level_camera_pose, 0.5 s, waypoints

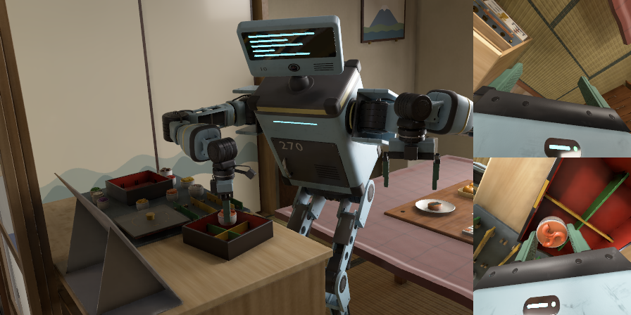R -64 555 1376, 0 100 1, 3 1 -100, 57. L 440 425 1198, 0 100 -1, 93 0 -36, 110. Base. Camera 613, -2 26 97, 100 6 0
R484639594500600501503501400057 L610606550500600499593500464110 B500500500

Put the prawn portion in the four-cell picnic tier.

R484644594500600501503501400053
